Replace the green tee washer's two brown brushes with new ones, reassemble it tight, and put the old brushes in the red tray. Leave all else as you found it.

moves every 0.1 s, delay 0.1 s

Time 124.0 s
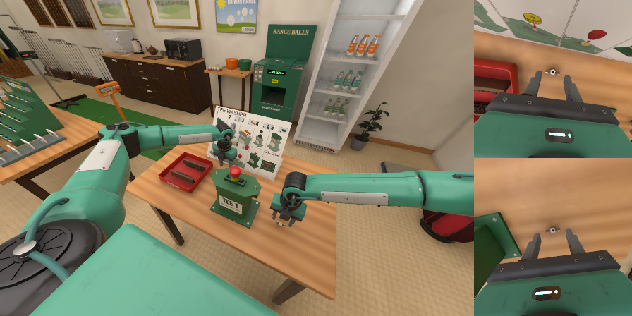C542 R545654323500600499589500455048e619556284 L486652400501600499589499455046e409575352 E526542

R500516499 L501515498
R500509499 L500509499
R501503499
L500499499501500500500
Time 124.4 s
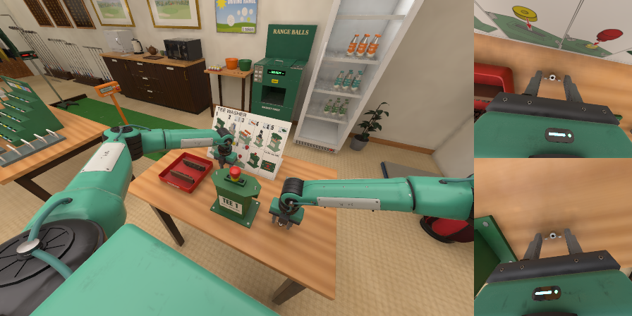C542 R544660323500600500589500455048e618561285 L487658399501600499589499455046e410578352 E526542

hold
hold
hold
R500499499501500500460 L500499499500500500460
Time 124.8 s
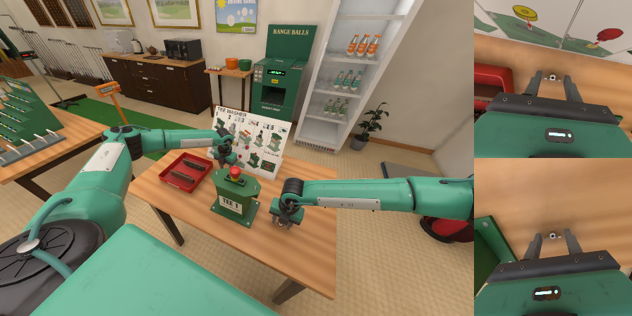C542 R545660323500600500589500455048e618561285 L487658400501600500589500455046e410578352 E526542

R500499499501500500460 L500498499500500500460
R500499498500500500466 L500498498500500500460
L501498498500500500490
R500490499 L501490499500500500490
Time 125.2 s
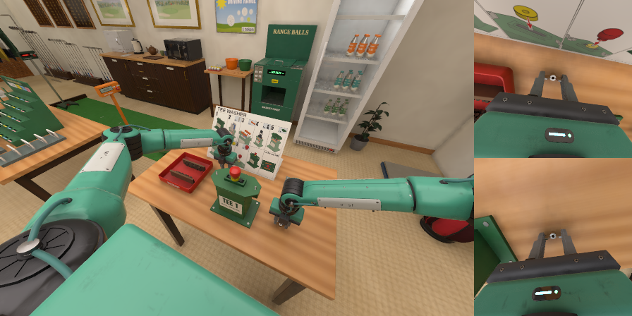C542 R544660323500600500589500455033e618560285 L486658399501600500589499455033e410578352 E526542

R500475499 L500474499500500500490
R501459498e505474495 L500457499
R500449497e506468493 L500447498
R500444498e505467492 L501442499500500501500
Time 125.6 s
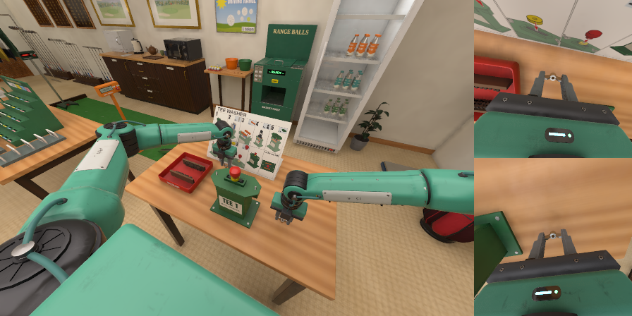C542 R545648323500600500589500455033e619555283 L486646399501600500589499455033e408574352 E526542

R500444498 L500442500
R499444499 L501442498
R497444499 L500442495
R491446502 L499444487
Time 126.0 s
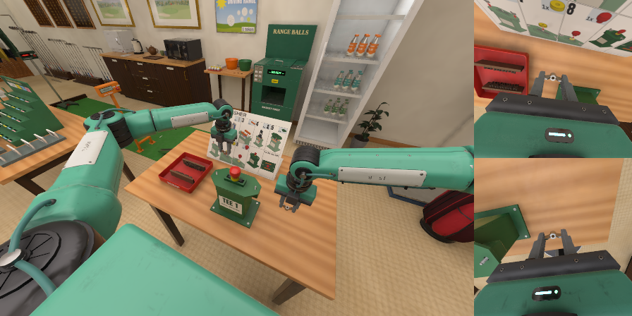C542 R544625323500600500589500455033e621541279 L486622399500600500589500455033e406565352 E526542

R483449506e485474503 L497449476500499500500e492480496
R471458511e474478512 L496459464
R461469516500499500500e465486520 L495471452
R455482519 L494484445
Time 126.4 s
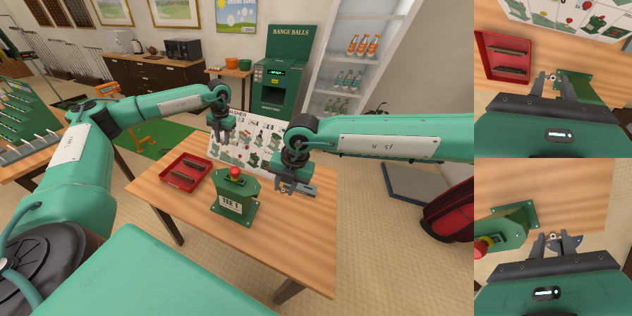C542 R535605327500600500589500455033e616530280 L485602388501600501590500456033e401557351 E526542

R455492520 L494493442
R464502516501500500500 L495499443
R479510510 L495500444
R491511504 L496504454
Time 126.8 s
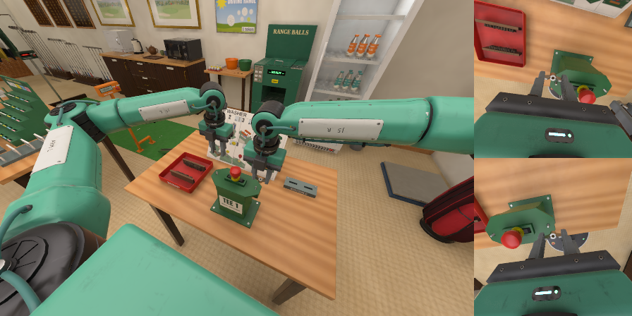C542 R519604335501600500590499456033e600529290 L483600365500600501590500456033e394556346 E526542

R498506500 L499511470
L500512485
L500507494499500500500
hold
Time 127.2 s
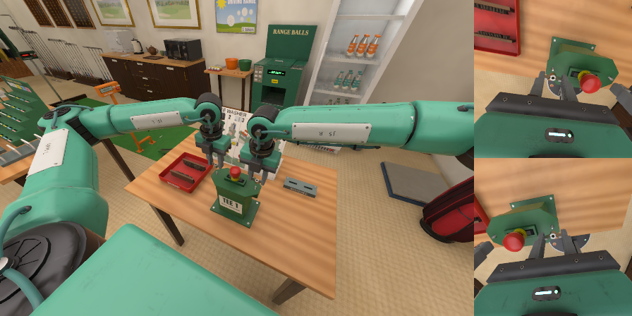C542 R517606336500600500590500456033e598531292 L481603355500600500590500456033e390558344 E526542

hold
hold
hold
R500507500 L501506499
R500514501 L501514499e499503500
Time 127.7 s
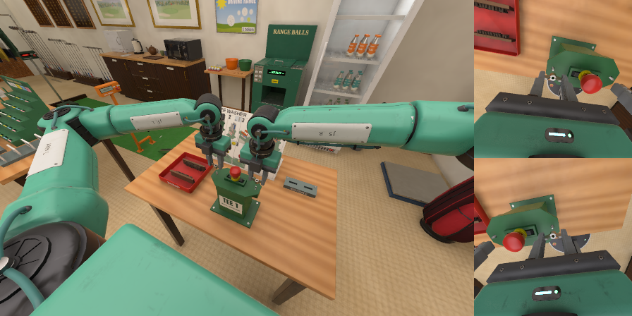C542 R517606336500600500590500456033e598531292 L481604355500600500590500456033e390558344 E526542

R500515500 L500515499e500503500
R501511499 L500510499e500503500
R500509498 L501508499e502503501
R500508498 L501508498
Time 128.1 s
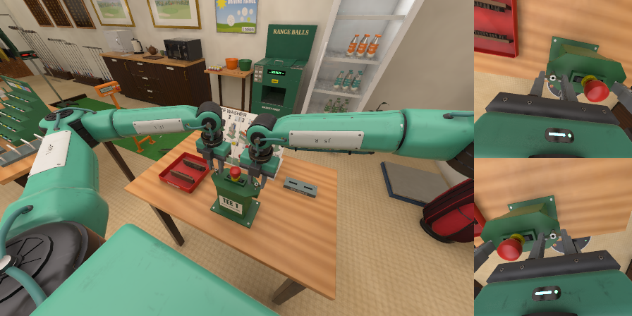C542 R517612336500600500590500456033e597534293 L481610355500600500590500456033e390559343 E526542

R501505499
L500502499
hold
hold
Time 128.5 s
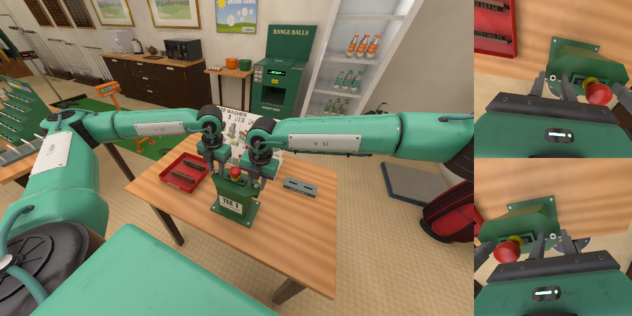C542 R517614336500600500590500456033e597535293 L481612355500600500590500456033e390560344 E526542

R501500499500500500513 L500499499500500500513
hold
hold
hold
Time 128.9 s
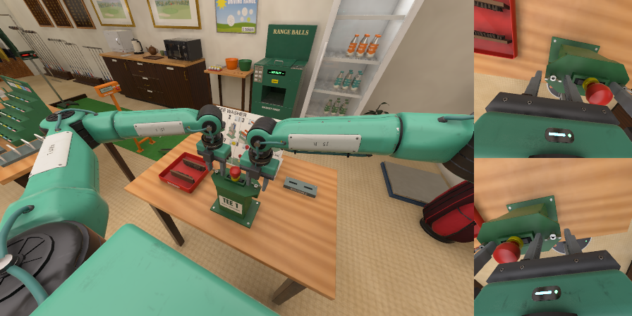C542 R517614336500600500590500456046e597535293 L481612355500600500590500456046e390560343 E526542

R501499501 L502499501
R504500506 L505500507
R506500510 L507501511
R507500510 L507501510
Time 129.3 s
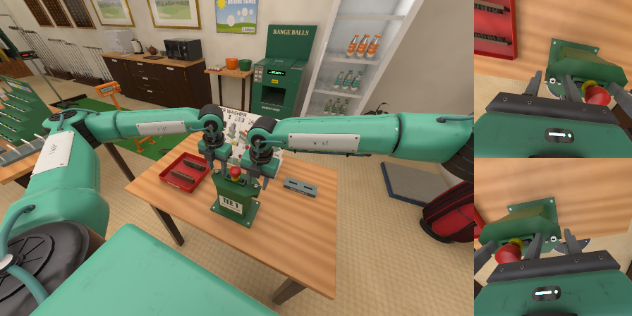C542 R518614338500600500590500456046e597536294 L482612358500600500590500456046e391560344 E526542

R505499507 L505499507
hold
hold
hold
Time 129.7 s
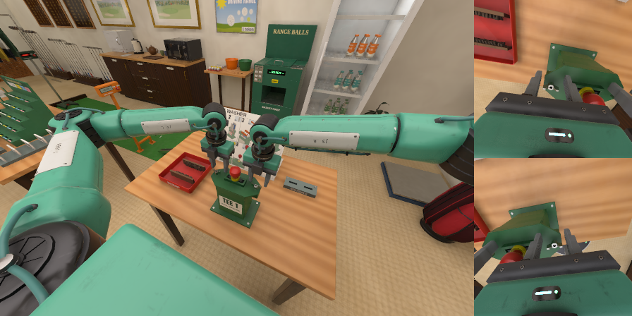C542 R520615341500600500590500456046e598537293 L484612360500600500590500456046e393560345 E526542

hold
R500499499500500500460 L501499499500500500460
R500499499500500500460 L501499499500500500460
R500499498500500500460 L500499499500500500462
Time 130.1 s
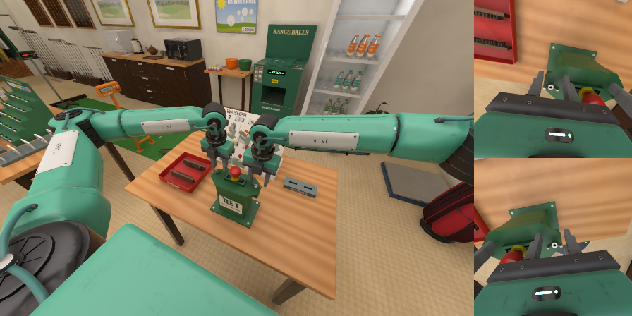C542 R520614341500600500590500456034e597537294 L484612360500600500590500456027e393560345 E526542

R501499498500500500477 L500499498
hold
hold
R502499498 L503499498
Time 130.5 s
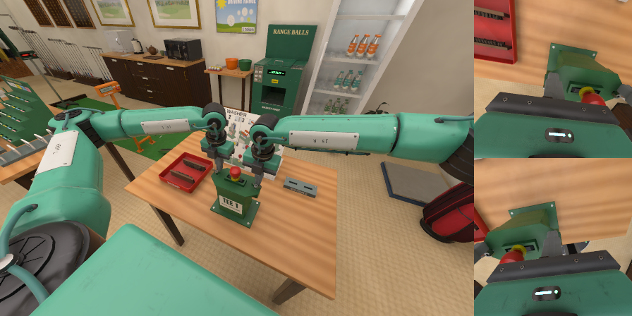C542 R520614341500600500590500456000e597537294 L484612360500600500590499456000e393560345 E526542

R506499496 L507499496
R510499490e508495495 L510499491
R510499484e512495493 L510499484
R505499479e508496495 L504499479
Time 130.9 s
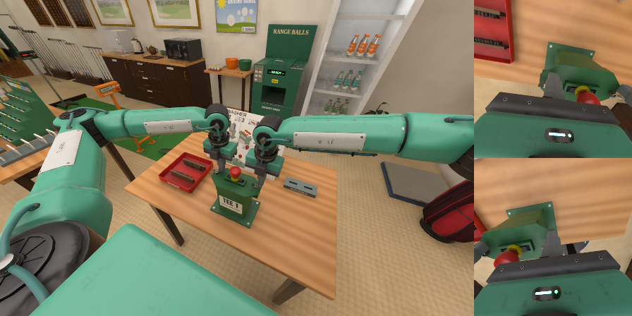C542 R522614339500600500590500456000e600536292 L487613358500600500590499456000e394560346 E526542

R497500477 L496498476
R489499479 L489499479
R482499484 L483499484
R479499493 L480499494
